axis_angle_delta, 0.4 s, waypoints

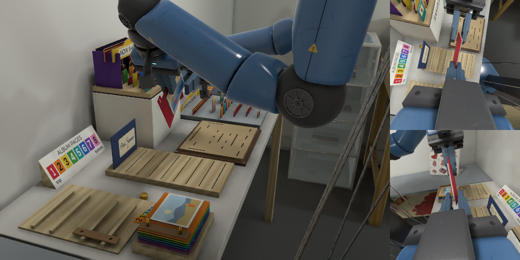R 488 11 214, -27 95 -15, 96 28 2, 18. L 462 96 244, 19 -56 -81, -96 -28 -2, 4. Base. Camera -43 731 509, 51 -75 -42, -82 -57 0

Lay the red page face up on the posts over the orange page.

right position: -0.1 0.0 0.0; gripper: 0.3
left position: 0.0 0.0 0.0; gripper: 0.0
base: 0.0 0.0 0.0
